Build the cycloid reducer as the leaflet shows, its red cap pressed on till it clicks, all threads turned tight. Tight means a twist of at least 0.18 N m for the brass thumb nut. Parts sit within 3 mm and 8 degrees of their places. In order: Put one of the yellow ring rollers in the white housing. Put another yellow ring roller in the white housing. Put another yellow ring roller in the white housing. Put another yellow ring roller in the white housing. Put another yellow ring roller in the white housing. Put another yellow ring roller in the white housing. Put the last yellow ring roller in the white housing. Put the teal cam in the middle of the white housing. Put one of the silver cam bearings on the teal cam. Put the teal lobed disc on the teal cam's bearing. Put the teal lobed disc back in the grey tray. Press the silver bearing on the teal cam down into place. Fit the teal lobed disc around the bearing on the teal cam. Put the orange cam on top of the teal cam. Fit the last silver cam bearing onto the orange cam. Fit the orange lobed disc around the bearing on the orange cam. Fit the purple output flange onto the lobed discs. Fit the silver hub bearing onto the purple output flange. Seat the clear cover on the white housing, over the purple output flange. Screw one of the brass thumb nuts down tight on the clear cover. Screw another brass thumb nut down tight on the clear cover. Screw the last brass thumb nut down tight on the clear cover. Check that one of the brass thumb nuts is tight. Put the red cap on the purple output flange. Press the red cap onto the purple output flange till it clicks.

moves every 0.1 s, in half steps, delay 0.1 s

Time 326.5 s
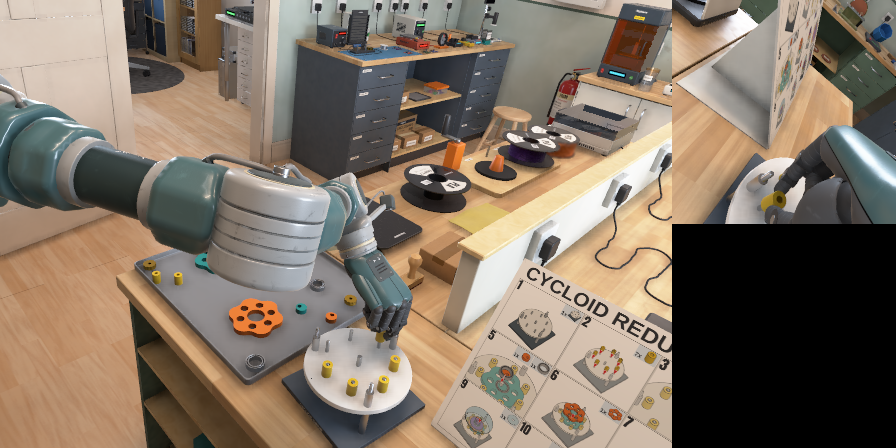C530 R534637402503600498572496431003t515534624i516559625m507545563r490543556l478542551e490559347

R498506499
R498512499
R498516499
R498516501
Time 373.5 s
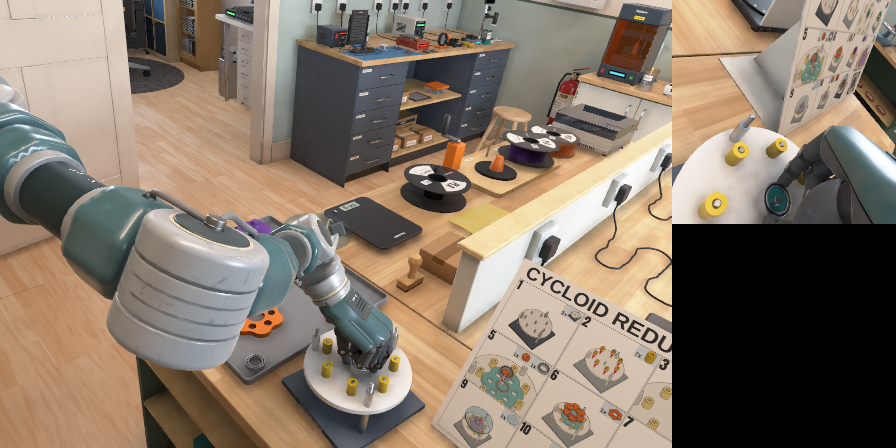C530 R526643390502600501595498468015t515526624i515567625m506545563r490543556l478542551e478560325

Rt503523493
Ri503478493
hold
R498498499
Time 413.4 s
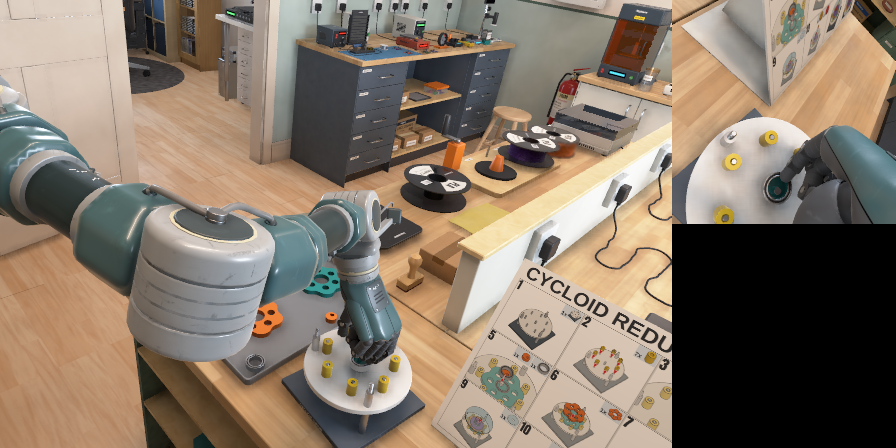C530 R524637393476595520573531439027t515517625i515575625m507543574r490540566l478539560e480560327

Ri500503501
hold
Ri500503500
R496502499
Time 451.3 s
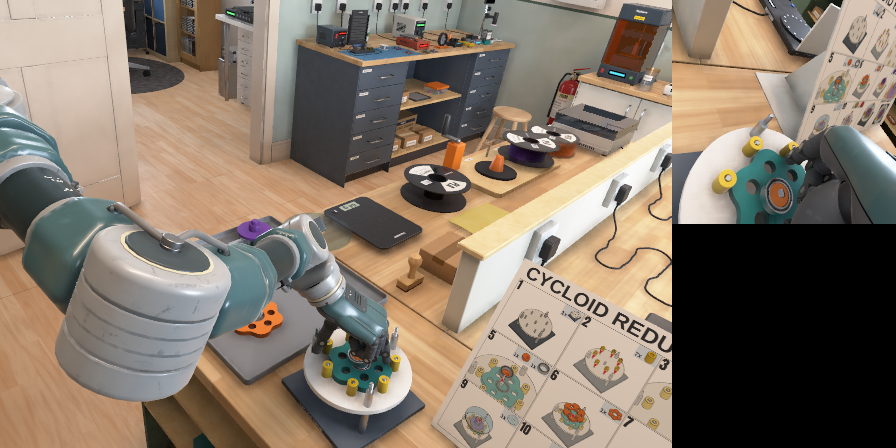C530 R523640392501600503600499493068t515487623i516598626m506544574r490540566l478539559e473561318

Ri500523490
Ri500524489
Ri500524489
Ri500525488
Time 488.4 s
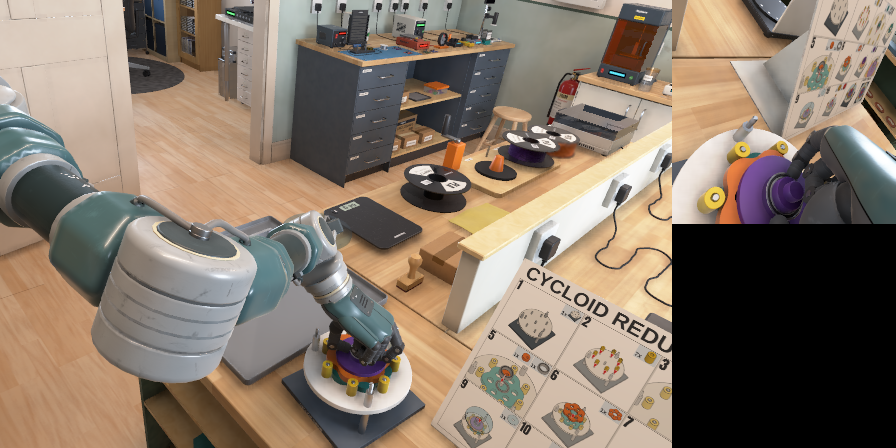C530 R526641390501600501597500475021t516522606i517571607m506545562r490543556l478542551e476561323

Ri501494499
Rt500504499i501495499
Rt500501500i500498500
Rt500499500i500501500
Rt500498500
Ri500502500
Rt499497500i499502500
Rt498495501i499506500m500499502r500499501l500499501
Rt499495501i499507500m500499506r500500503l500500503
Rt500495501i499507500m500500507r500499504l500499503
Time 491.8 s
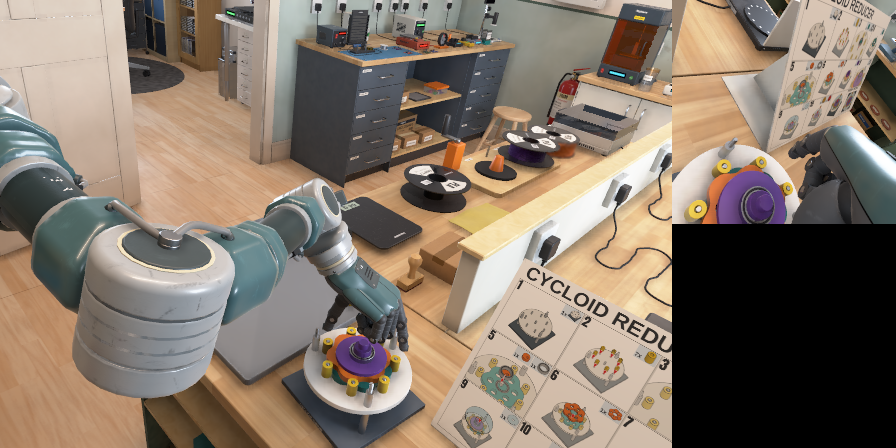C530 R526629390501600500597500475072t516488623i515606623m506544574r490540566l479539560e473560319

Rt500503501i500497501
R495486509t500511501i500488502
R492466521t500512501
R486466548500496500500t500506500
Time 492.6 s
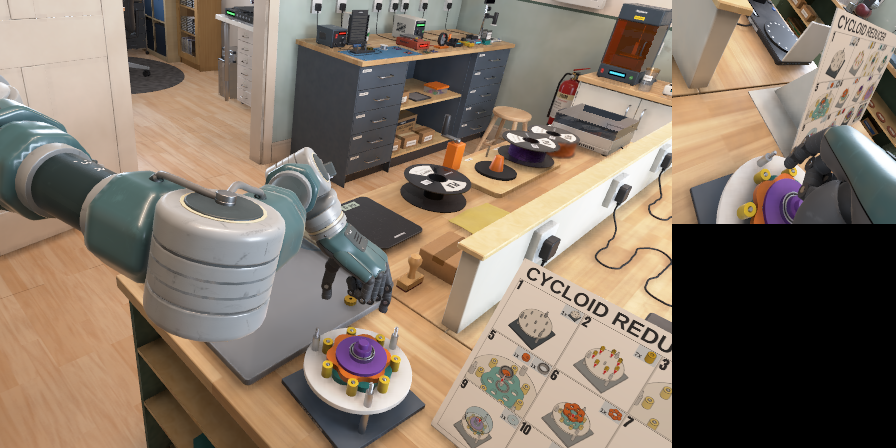C530 R521625408500600501598500479051t515502624i515591626m506544574r490540566l479539560e482557330

R467520607500492500500t500499500i500502500m500500501r500500501
R467518607500492500500r500500501l500500501
R467520607499494502500
R469520608500494500500
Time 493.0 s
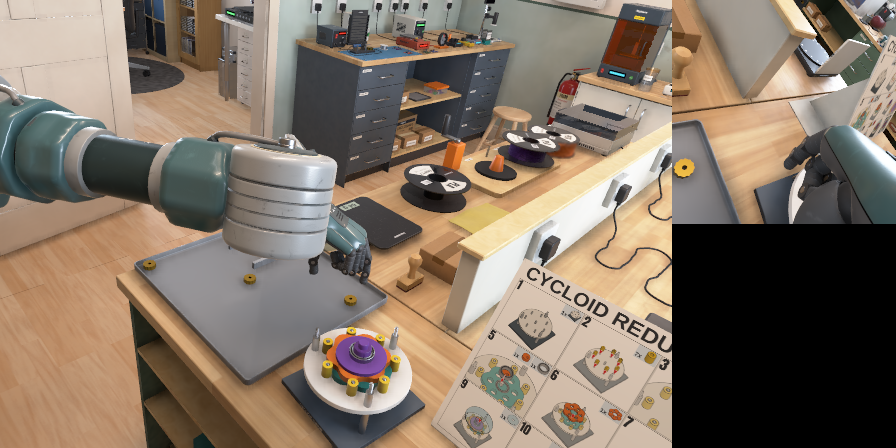C530 R515629430500600500599500484050t515503625i515592626m506544574r490540566l479539560e492555352

R468520609500492500500
R466520609500492500500
R466520609500492500500e502510609
R467520607500492500500e492510606
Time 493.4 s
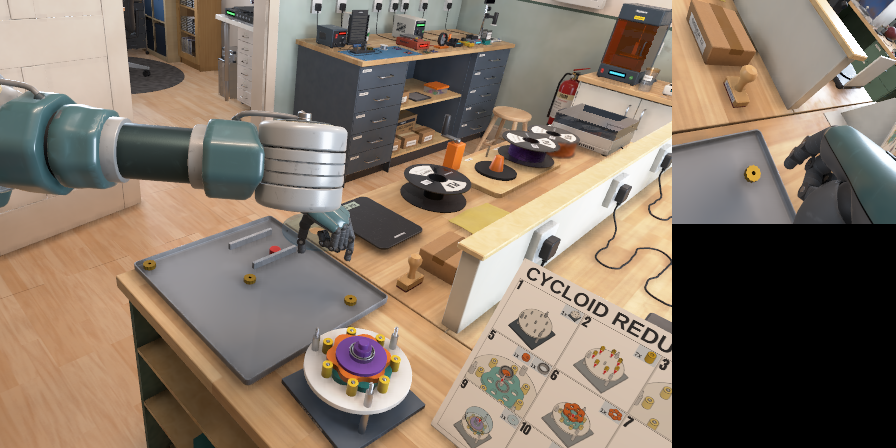C530 R508634453499600500599501489050t515502625i515592626m506544575r490540566l478539560e495556375

R469520608500492500500e486514604
R467522607500494500500e480520603
R469518608502494501500
R467520607501492498500
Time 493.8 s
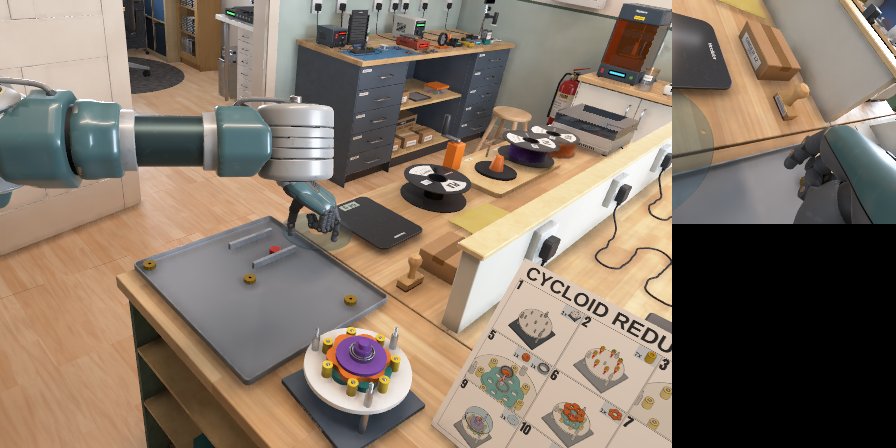C530 R502639475499600499600501494050t515502625i515592626m506544575r490540566l478539560e493559398

R467520607501492498500
R467522607500492500500
R469524606500494500500
R475530586500494500500
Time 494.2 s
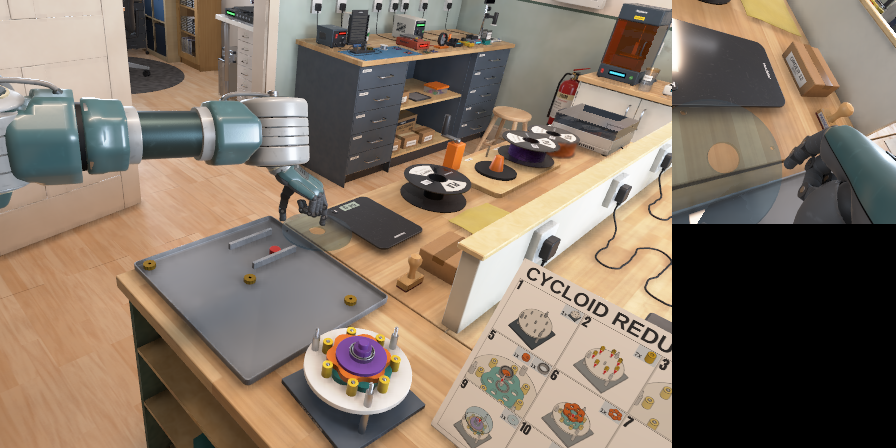C530 R496644498498600498600502500050t515502625i515592626m506544575r490540566l478539560e484564418

R480538561502496499500
R489532530502498499500
R495516509
hold
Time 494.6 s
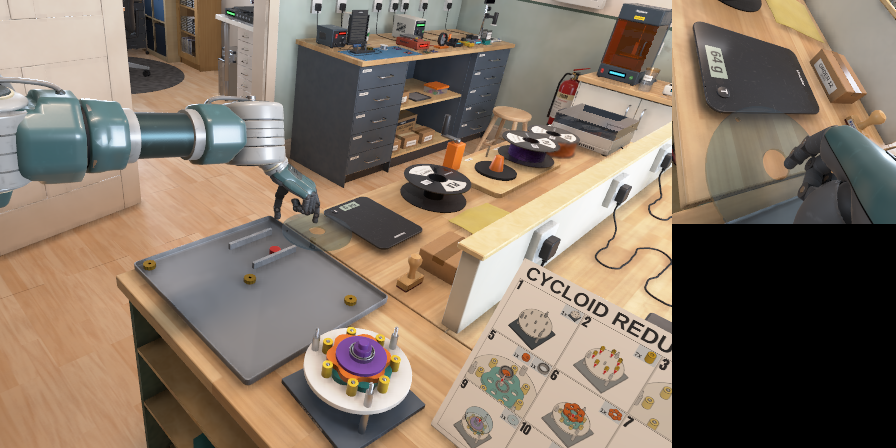C530 R492651509498600499600502502050t515502625i515592626m506544575r490540566l478539560e475571430

hold
hold
hold
R498516501
R495532503
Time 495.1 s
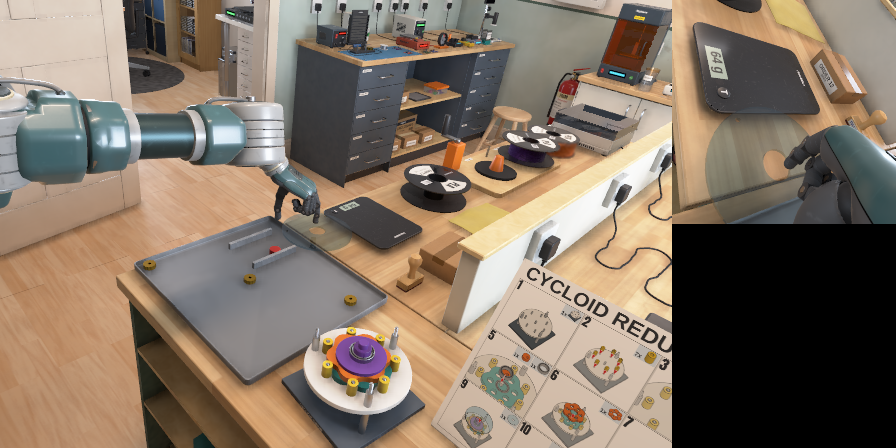C530 R492651509498600499600502502050t515502625i515592626m506544575r490540566l478539560e475571430

R495538503
R498528501
R498516499
hold
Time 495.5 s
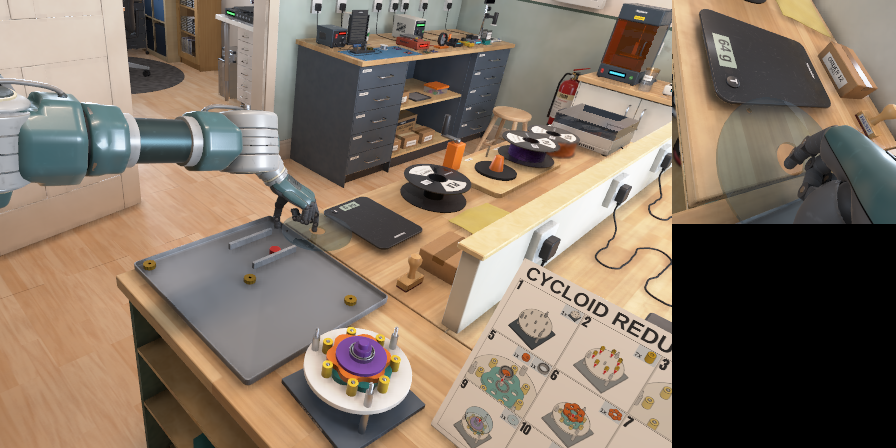C530 R492658509498600499600502502050t515502625i515592626m506544575r490540566l478539560e473575432

hold
R496498499
hold
Rt500504500i500497500
hold
Rt500504500i500497500
Rt500504500i500497500
Rt500504500i500497500
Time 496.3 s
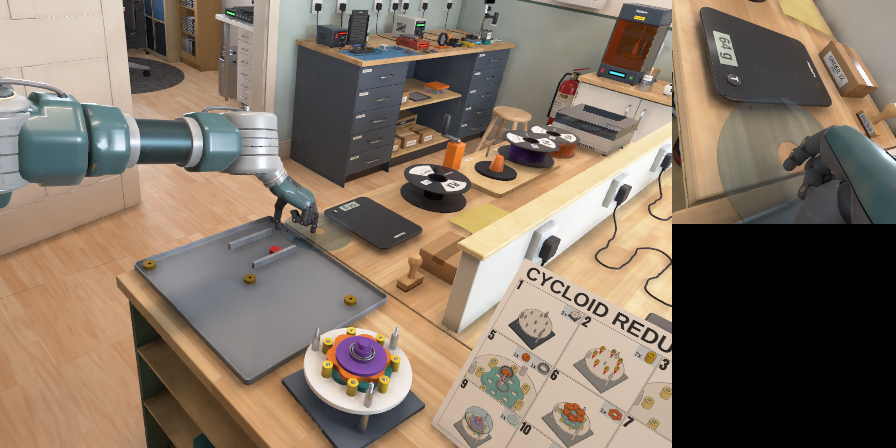C530 R492658509498600499600502502046t515506625i515589626m506544575r490540566l478539560e473575432

Ri500497500
Rt500499500i500497500
Rt500503500m500500499
Rt500510500i500490500m500500497r500500497l501500498
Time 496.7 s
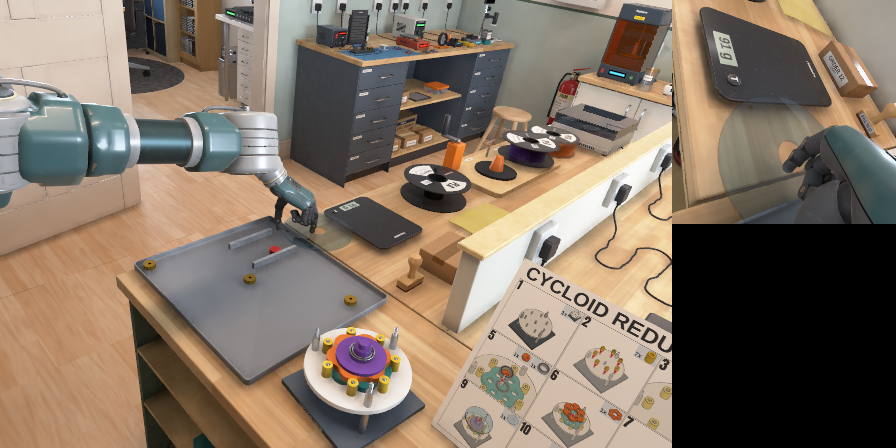C530 R492658509498600499600502502042t515508625i515587626m506544575r490540566l478539560e473575432

Rt501519498i501484499
R499486498t501519498i501483499m500500497r500500497l501500497
R500466494t501519498i501481498m500500497r500500497
R503446476500504500500t501519498m500500497r500500497l501500497
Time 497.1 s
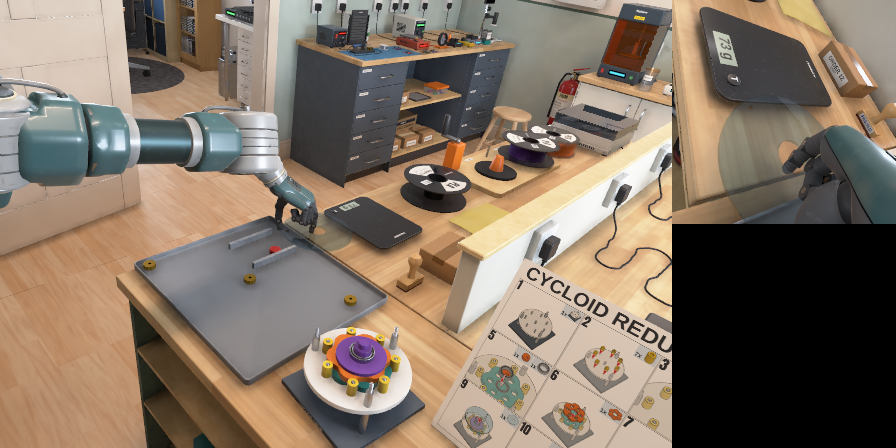C530 R492657509498600499600502502039t515510624i515585626m506544572r490540563l479539557e473575432

R504438449500508500500m500500497r500500497
R512442424500514500500i502481498m500500497r500500497l500500498
R514456408500516500500m500500497l500500498
R517470399500518500500m500500497r500501497l500500498
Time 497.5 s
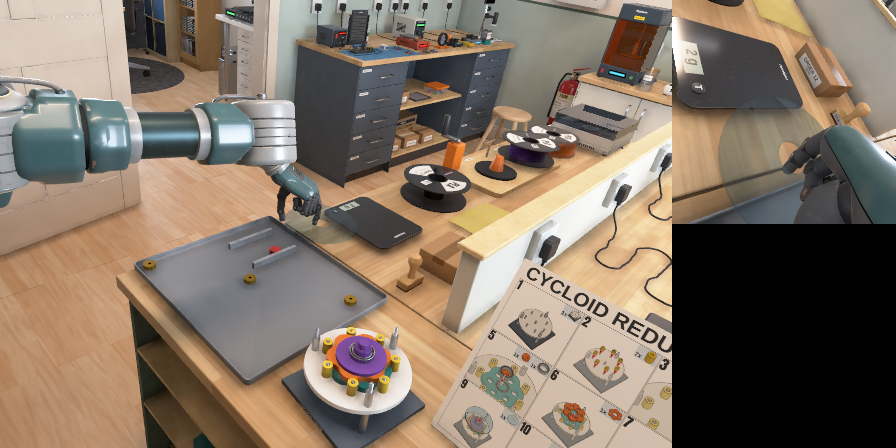C530 R494646500498600499600502497039t515510625i515585626m506544568r490540560l479539554e481567423

R518476395498518499500
R518478395498518499500m500501497l500501499
R518478395498518499500
R518478395500518500500r499501499l500501499
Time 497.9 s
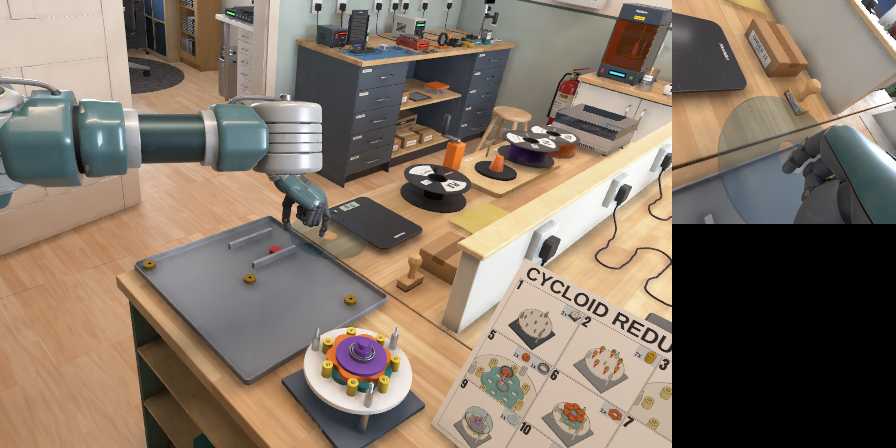C530 R499641479499600500599501484039t515510625i515585626m506544564r490541557l479540552e490562407

R518478395500518500500
R518478395498518499500
R518478397498518499500r500502499l500501499
R518478397498518499500
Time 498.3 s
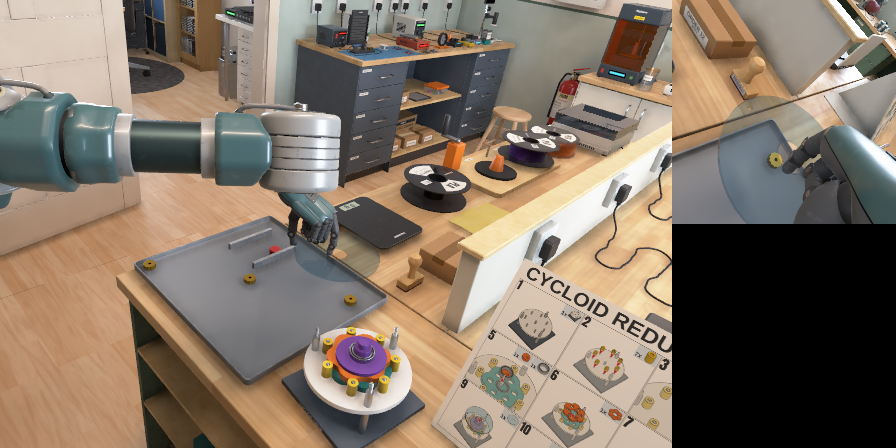C530 R503636457499600500596501472040t515510625i515585626m506545563r490541557l478541551e495558388

R518478397500518500500
R518478395501518498500
R518478395499518498500
R518478395498518499500
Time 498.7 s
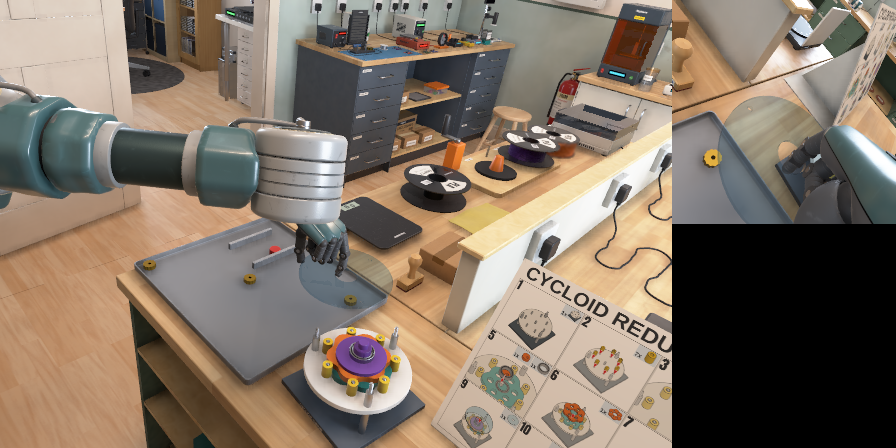C530 R508632435499600501592501460040t515510625i515585626m506545563r490543556l478541551e495556367

R518478397498518499500
R520478397500518500500e470496404
R517482399498518499500
R515494413498514499500
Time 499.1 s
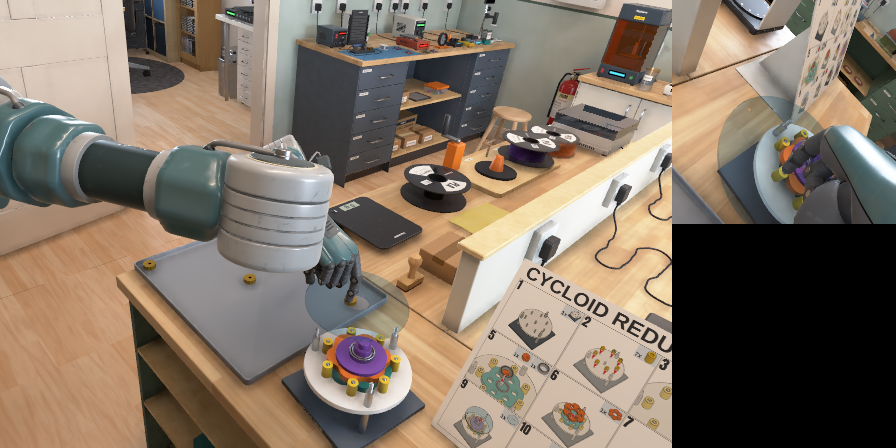C530 R512628414499600500586501448040t515510625i515585626m506545563r490543556l478541551e490556347

R508514436498510499500
R504520464
R500512485
R499502498501502498500
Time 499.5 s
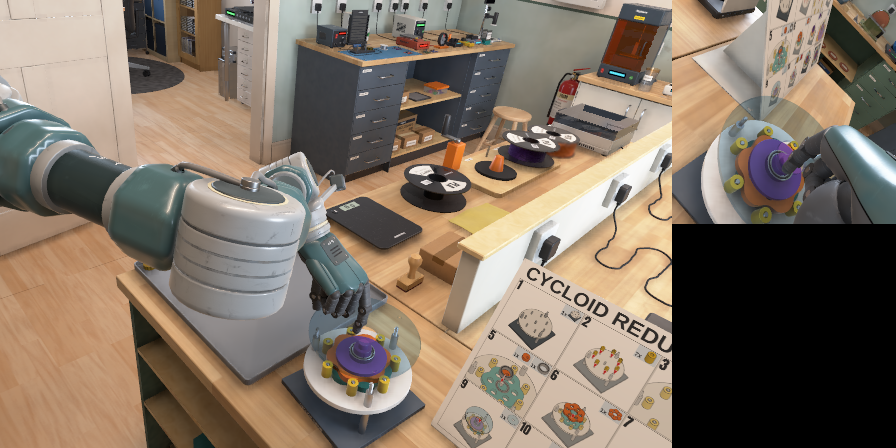C530 R515629399499600500581501442040t515510625i515585626m506545563r490543556l478541551e485557335

hold
hold
hold
R493502502497498497500
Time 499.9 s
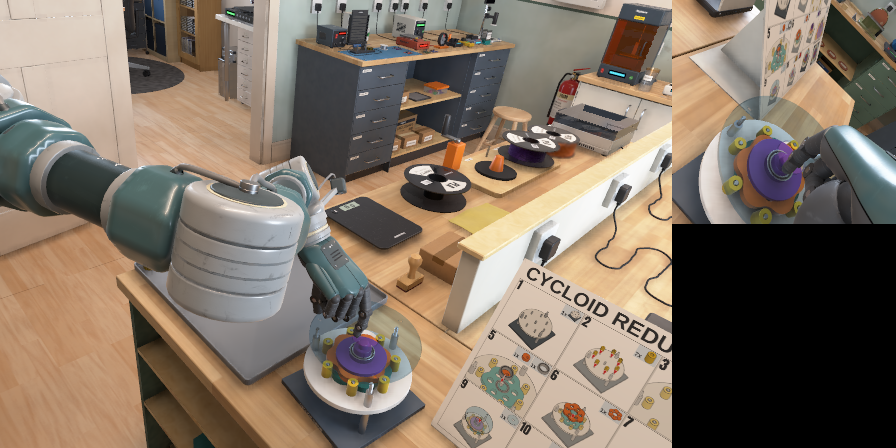C530 R515630399500600500581501441040t515510625i515585626m506545563r490543556l478541551e485558335

R491506502497498495500
R491510502
R496508501
R496508499
